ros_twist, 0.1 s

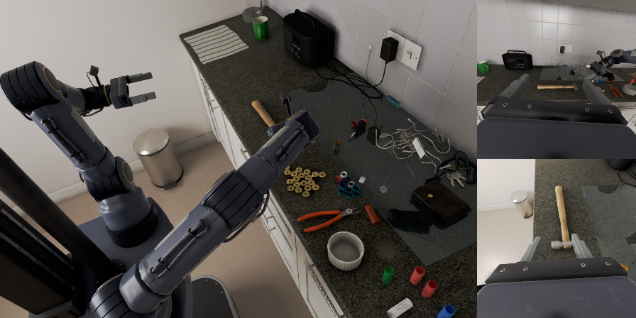R 607 176 133, 4 77 -64, 100 -4 2, 61. L 271 411 301, 99 -9 -7, -10 -100 -2, 110. Camera 307 -559 844, 13 68 -72, 92 -35 -17

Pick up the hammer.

right_twist: {linear: {x: 0.075, y: 0.126, z: -0.159}, angular: {x: -0.04, y: 0.11, z: 0.12}}
right_gripper: {position: 0.061}
left_twist: {linear: {x: -0.001, y: 0.000, z: 0.000}, angular: {x: 0.00, y: 0.00, z: 0.00}}
left_gripper: {position: 0.110}
